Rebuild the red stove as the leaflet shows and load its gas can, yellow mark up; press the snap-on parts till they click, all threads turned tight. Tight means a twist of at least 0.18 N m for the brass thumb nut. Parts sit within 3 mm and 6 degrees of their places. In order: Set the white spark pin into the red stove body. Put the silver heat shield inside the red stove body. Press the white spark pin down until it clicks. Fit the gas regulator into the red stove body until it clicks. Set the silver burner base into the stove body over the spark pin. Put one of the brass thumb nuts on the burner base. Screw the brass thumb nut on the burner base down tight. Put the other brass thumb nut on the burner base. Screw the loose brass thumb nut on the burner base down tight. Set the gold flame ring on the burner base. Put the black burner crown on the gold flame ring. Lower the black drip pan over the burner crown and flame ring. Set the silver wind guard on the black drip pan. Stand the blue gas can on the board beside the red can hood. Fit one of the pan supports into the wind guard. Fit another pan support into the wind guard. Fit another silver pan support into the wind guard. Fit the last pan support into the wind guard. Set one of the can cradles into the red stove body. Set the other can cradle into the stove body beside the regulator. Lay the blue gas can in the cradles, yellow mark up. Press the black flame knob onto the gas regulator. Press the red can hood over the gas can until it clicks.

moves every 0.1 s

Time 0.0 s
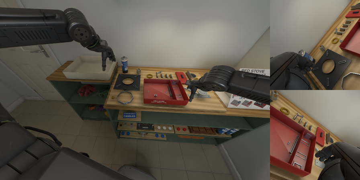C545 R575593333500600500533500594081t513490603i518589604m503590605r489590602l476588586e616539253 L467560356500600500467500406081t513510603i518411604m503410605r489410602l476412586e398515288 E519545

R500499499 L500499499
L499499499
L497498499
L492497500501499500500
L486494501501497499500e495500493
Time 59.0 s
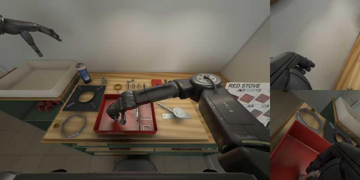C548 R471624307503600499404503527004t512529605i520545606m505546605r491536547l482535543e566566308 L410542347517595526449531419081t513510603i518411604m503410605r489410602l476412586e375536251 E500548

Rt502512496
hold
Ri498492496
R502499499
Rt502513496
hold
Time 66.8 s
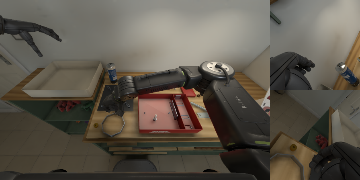C548 R472605307505600499404505527024t513521605i520558605m505558605r492534555l482533550e567554309 L410542347517595526449531419081t513510603i518411604m503410605r489410602l476412586e375536251 E500548

B499557498
B499553499
B499549499
B499543499
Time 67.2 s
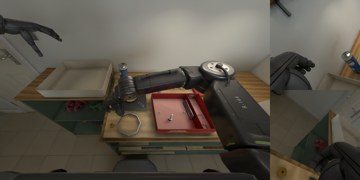C548 R472605307505600499404505527024t513521605i520558605m505558605r492534555l482533550e568554309 L411542347517595526449531419081t513510603i518411604m503410605r489410602l476412586e375536251 E500548

B499536499
B499529500
B500522500
B500514500
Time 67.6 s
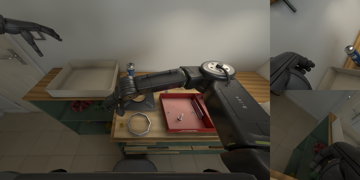C548 R472605307505600499404505527024t513521605i520558605m505558605r492534555l482533550e568554309 L411542347517595526449531420081t513510603i518411604m503410605r489410602l476412586e376536251 E500548

B500506500
hold
R502499498
hold
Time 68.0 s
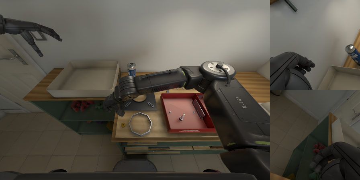C548 R472605307505600499404505527024t513521605i520558605m505558605r492534555l482533550e567554309 L411542347516595526449531419081t513510603i518411604m503410605r489410602l476412586e375536251 E500548

hold
hold
hold
hold
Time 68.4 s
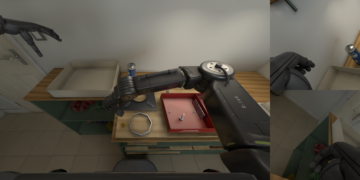C548 R472605307505600499404505527024t513521605i520558605m505558605r492534555l482533550e567554309 L410542347517595526449531419081t513510603i518411604m503410605r489410602l476412586e375536251 E500548

hold
R509500510500507501500t500496500i500504500m500504500
R516501522499515501500t500490500i500510500m500510500
R526501536499525501500t500488500i500513500m500512500
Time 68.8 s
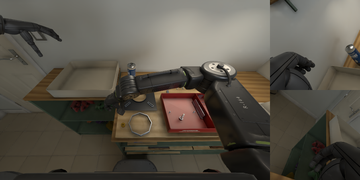C548 R474606310504600498406504533031t512518605i520561606m505562606r492534555l482533550e569554309 L410542347517595526449531419081t513510603i518411604m503410605r489410602l476412586e375536251 E500548

R533502546499532501500
R537502551499536502500i500505500
R539502553498537502500e522502493
R539502554499537502500
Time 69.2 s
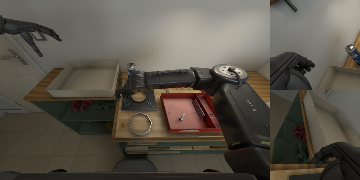C548 R485607326501600495426504567049t512509605i520571606m505570605r492534555l482533550e577556306 L410542347517595526449531419081t513510603i518411604m503410605r489410602l476412586e375536251 E500548

R539502554499538502500
R539502554499538502500
R539502554499538502500
R539502554499537502500e500501500
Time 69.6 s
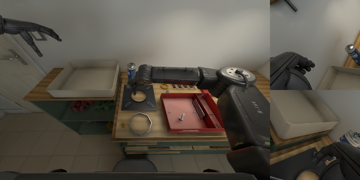C548 R498607345496600493462504592049t512509605i520571606m505570605r492534555l482533550e582557305 L410542347517595526449531419081t513510603i518411604m503410605r489410602l476412586e375536251 E500548

R539503554500538502500
R539502554501538502500
R539503553502538502500e488497505
R539502553502537502500e483492507
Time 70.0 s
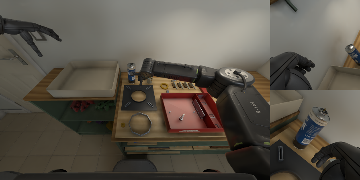C548 R511609364491599496506505600049t512509605i520571606m505570605r492534555l482533550e581557305 L410542347517595526449531419081t513510603i518411604m503410605r489410602l476412586e375536251 E500548

R538502553502537502500e478489508
R538502553502538502500e472491510
R538502553502538502500e465497510
R535503550502536502500
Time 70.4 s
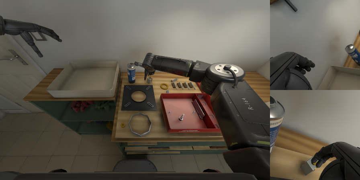C548 R524610383487599502548505588049t512509605i520571606m505570605r492534555l482533550e572554308 L410542347516595526449531419081t513510603i518411604m503410605r489410602l476412586e374536251 E500548

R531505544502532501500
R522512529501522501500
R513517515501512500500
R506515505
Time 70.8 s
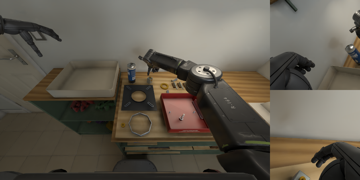C548 R532613395487599506571505570049t512509605i520571606m505570605r492534555l482533550e561558310 L410542347517595526449531419081t513510603i518411604m503410605r489410602l476412586e375536251 E500548

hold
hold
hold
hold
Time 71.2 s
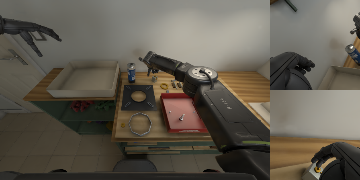C548 R533616395488599507572504569049t512509605i520571606m505570605r492534555l482533550e559560310 L410542347517595526449531419081t513510603i518411604m503410605r489410602l476412586e375536251 E500548

hold
R501486499
R501471499
R501452498
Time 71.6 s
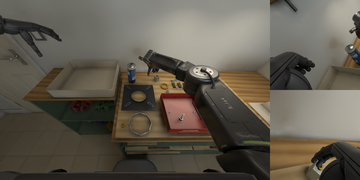C548 R533614395488599507572504569049t512509605i520571606m505570605r492534555l482533550e560558310 L410542347517595526449531419081t513510603i518411604m503410605r489410602l476412586e375536251 E500548

R500443498e500468499 L501499498
R500444498e497464498
R501454498e494466498
R501471498e495479498
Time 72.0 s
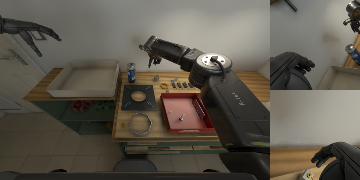C548 R532595395488599507572504569049t512509605i520571606m505570605r492534555l482533550e560546309 L410542347517595526449531419081t513510603i518411604m503410605r489410602l476412586e375536251 E500548

Re496491499
R501495499
hold
hold
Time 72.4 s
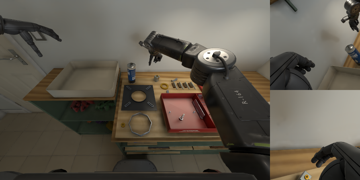C548 R532590395488599507572504569049t512509605i520571606m505570605r492534555l482533550e560544309 L410542347517595526449531419081t513510603i518411604m503410605r489410602l476412586e375536251 E500548

hold
R502502498 L501501498
R502508498e498509500 L501507498e501507502
R502517498e498518500 L501517499e501517502
R501526498e498527500 L501525499e501525502
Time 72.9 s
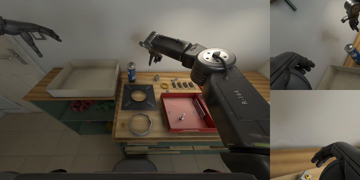C548 R533591395488599507572504569049t512509605i520571606m505570605r492534555l482533550e560544309 L410542347517595526449531419081t513510603i518411604m503410605r489410602l476412586e374536251 E500548

R500531499e498531501 L501530499e500529501
R501530499e498530501 L502530499e500527501
R501528499e498528501 L502528498e500526501
R502523498e498525500 L501523498e501523501
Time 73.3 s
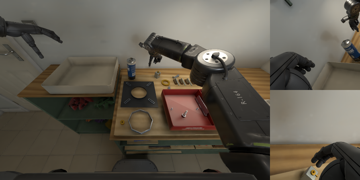C548 R532593395488599507572504569049t512509605i520571606m505570605r492534555l482533550e560545309 L410544347516595526449531419081t513510603i518411604m503410605r489410602l476412586e374537251 E500548

R501517498e497522500 L501516498e502520503
L501508499
hold
hold
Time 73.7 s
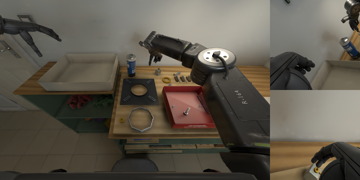C548 R532591395488599507572504569049t512509605i520571606m505570605r492534555l482533550e560544309 L410542347517595526449531419081t513510603i518411604m503410605r489410602l476412586e375536251 E500548

hold
hold
hold
R513501503500503501500
R526503507500506501500
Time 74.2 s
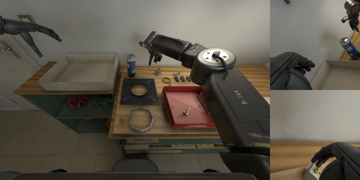C548 R533591396488599507572504569049t512509605i520571606m505570605r492534555l482533550e560544309 L410542347517595526449531419081t513510603i518411604m503410605r489410602l476412586e375536251 E500548

R539507511501508501500
R543510512501509500500
R534516509501507500500
R521520505
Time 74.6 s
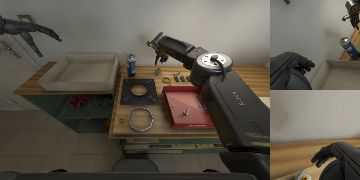C548 R546594400487599508579505562049t512509605i520571606m505570605r492534555l482533550e560547310 L410542347516595526449531419081t513510603i518411604m503410605r489410602l476412586e374536251 E500548

R509516501
hold
hold
hold
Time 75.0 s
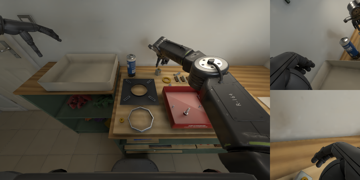C548 R548598401488599509579504561049t512509605i520571606m505570605r492534555l482533550e560550310 L410542347517595526449531419081t513510603i518411604m503410605r489410602l476412586e374536251 E500548

hold
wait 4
R501506497500498500500
R501514497499497500500
R501520497499497500500
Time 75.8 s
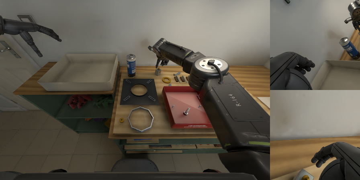C548 R548601401488599508578505562049t512509605i520571606m505570605r492534555l482533550e561551310 L410542347517595526449531419081t513510603i518411604m503410605r489410602l476412586e374536251 E500548

R501521498
R501520498
R501518498
R501513498
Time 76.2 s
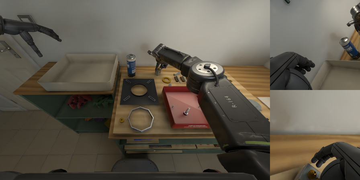C548 R548608400488599508577505563049t512509605i520571606m505570605r492534555l482533550e561555310 L410542347517595526449531419081t513510603i518411604m503410605r489410602l476412586e374536251 E500548

hold
hold
R501500498
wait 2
Rt500505500i500495500m500495500
hold
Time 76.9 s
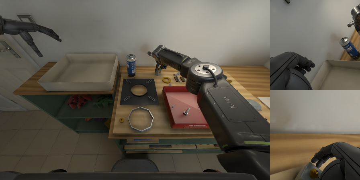C548 R548609400488599508577505563048t512509605i520570606m505570606r492534555l482533550e560556310 L410542347517595526449531419081t513510603i518411604m503410605r489410602l476412586e374536251 E500548

Rt500505500m500495500
Rt500505500i500495500m500495500
Ri500495500m500494500
Rt500505500i500494500
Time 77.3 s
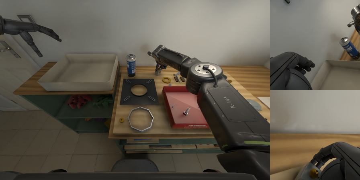C548 R548609400488599508577505563035t513515605i520564606m505563606r492534555l482533550e560556310 L410542347517595526449531419081t513510603i518411604m503410605r489410602l476412586e374536251 E500548

Rt500505500i500494500m500499500
Rt500506499i500497499m500497499
Rt501517496i499492498m500492497r500500498l500500498
Rt503527491i498487496m499486495
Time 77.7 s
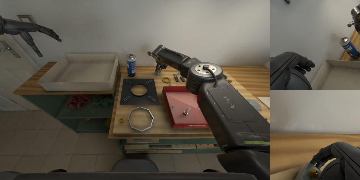C548 R548609400488599508577505563033t512516605i520562606m506562606r492534555l482533550e560556310 L410542347517595526449531419081t513510603i518411604m503410605r489410602l476412586e374536251 E500548

Rt503530489i498485496m499485494r500500497
Rt503530489i498484496m499484494l501500498
Rr500500498
Rr500500498l501501498
Rr500500498l500500498
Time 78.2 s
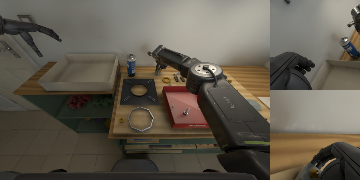C548 R548609400488599508577505563030t513518604i520561605m505561605r492534552l483533546e560556310 L410542347517595526449531419081t513510603i518411604m503410605r489410602l476412586e374536251 E500548

hold
R501498498r500500498l500500498
R501491498
R501482498
R501475498r500501498l500501499
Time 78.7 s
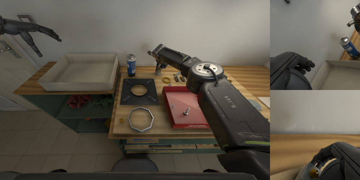C548 R548607400488599508577505563030t513518604i520561605m505561605r492534549l482534544e561555310 L410542347517595526449531419081t513510603i518411604m503410605r489410602l476412586e374536251 E500548

R501470497e500484499
R501463497e498479499
R501457498
R502457498
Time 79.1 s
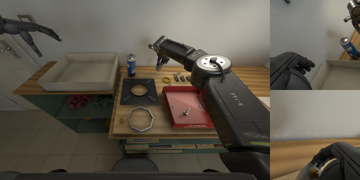C548 R548595400488599508577505563030t513518604i520561605m505561605r492535548l482534543e561548309 L410542347517595526449531419081t513510603i518411604m503410605r489410602l476412586e374536251 E500548

R501463498
R501476497
R501488498
hold
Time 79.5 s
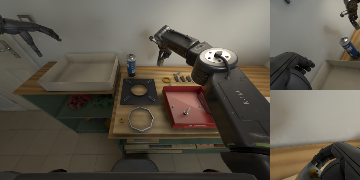C548 R548586400488599508577505563030t513518604i520561605m505561605r492535548l482534543e561543309 L410542347517595526449531419081t513510603i518411604m503410605r489410602l476412586e374536251 E500548

hold
hold
hold
R501494497e499496500 L501494498e501494501
R501486498e499488500 L501486498e501485501
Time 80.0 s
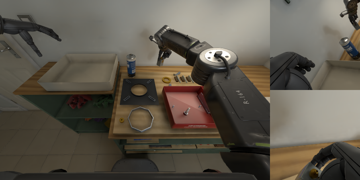C548 R548586400488599508577505563030t513518604i520561605m505561605r492535548l482534543e560543309 L410542347517595526449531419081t513510603i518411604m503410605r489410602l476412586e374536251 E500548

R501476498e498478500 L502476498e501476501
R502469498e497473500 L502469498e501470502
R502466497e497470500 L501466498e501468503
R501466498e497471500 L501467499e501468502
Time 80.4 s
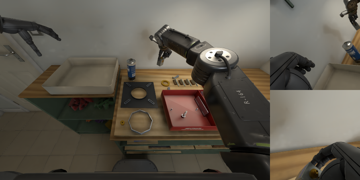C548 R548585400488599508577505563030t513518604i520561605m505561605r492535548l482534543e561544309 L410541347517595526449531419081t513510603i518411604m503410605r489410602l476412586e374537251 E500548

R501471498e497473500 L501472499e501470501
R501480498e497480501 L501480499e500477501
R501490498
R501496498
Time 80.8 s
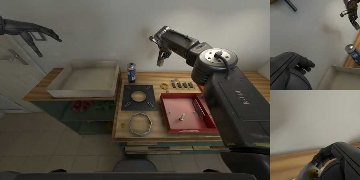C548 R548587400488599508577505563030t513518604i520561605m505561605r492535548l482534543e561544309 L410542347517595526449531419081t513510603i518411604m503410605r489410602l476412586e374537251 E500548

hold
hold
hold
hold
B498496500
